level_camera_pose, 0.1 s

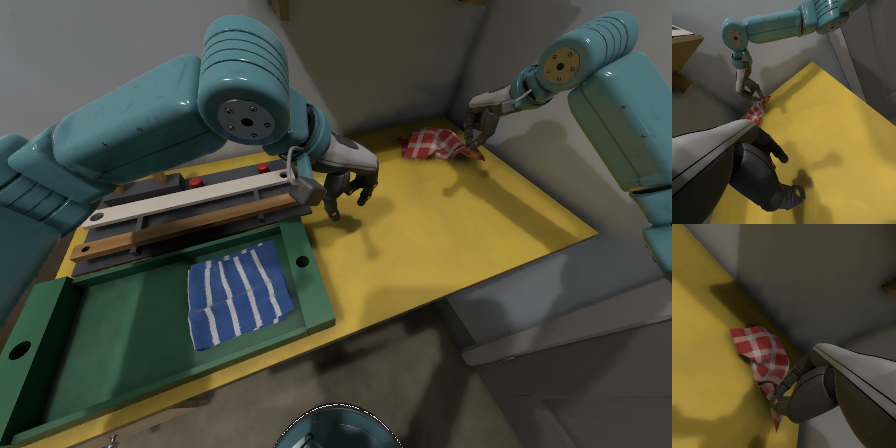R 310 287 458, 14 99 4, -22 -1 98, 0, tips 16 40 123, 16 55 124, 6 45 64. L 21 270 247, 0 100 0, -80 -1 -59, 23, tips 15 -20 125, 15 -74 125, 7 -43 74. Base. Head -2 52. Camera 354, 0 79 62, 100 0 0
R577572364514599504478499598000t500500500i500500500m500500500 L505567312500600500420499441023t500500500i500500500m500500500 B500500500 E500500

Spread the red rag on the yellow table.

R571568354511599502480501598000t500507498i501493498m500500499 L505568312499600500418499442023 E500499
